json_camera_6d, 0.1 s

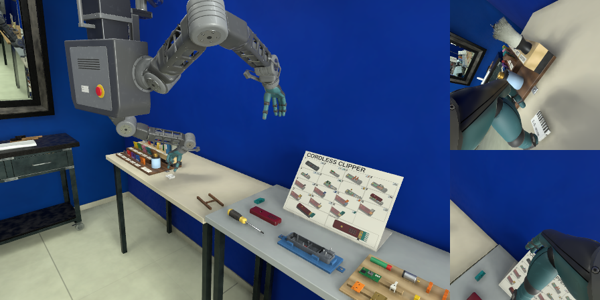R 192 -146 1143, -3 95 30, 59 -22 78, 96, tips 15 -12 123, 21 106 124, 4 106 125, -13 107 122. L -326 110 1683, -31 95 3, 67 24 -71, 38, tips 15 -11 124, 15 -83 126, 6 -44 74, -10 -40 66. Base. Camera 1534, 3 -95 -30
{"right": {"position": [0.192, -0.146, 1.143], "rotation": [-0.808, -0.200, 0.554, 0.588, -0.221, 0.778], "gripper": 0.096, "thumb": [0.015, -0.012, 0.123], "index": [0.021, 0.106, 0.124], "middle": [0.004, 0.106, 0.125], "ring": [-0.013, 0.107, 0.122]}, "left": {"position": [-0.326, 0.110, 1.683], "rotation": [0.679, 0.200, 0.707, 0.665, 0.240, -0.707], "gripper": 0.038, "thumb": [0.015, -0.011, 0.124], "index": [0.015, -0.083, 0.126], "middle": [0.006, -0.044, 0.074], "ring": [-0.010, -0.040, 0.066]}, "base": [0.000, 0.000, 0.000]}

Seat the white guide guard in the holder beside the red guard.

{"right": {"position": [0.192, -0.146, 1.143], "rotation": [-0.809, -0.201, 0.553, 0.587, -0.222, 0.778], "gripper": 0.096, "thumb": [0.015, -0.012, 0.123], "index": [0.021, 0.106, 0.124], "middle": [0.004, 0.106, 0.125], "ring": [-0.013, 0.107, 0.122]}, "left": {"position": [-0.324, 0.120, 1.684], "rotation": [0.678, 0.205, 0.706, 0.661, 0.251, -0.707], "gripper": 0.038, "thumb": [0.015, -0.011, 0.124], "index": [0.015, -0.084, 0.126], "middle": [0.006, -0.044, 0.073], "ring": [-0.010, -0.040, 0.066]}, "base": [0.000, 0.000, 0.000]}
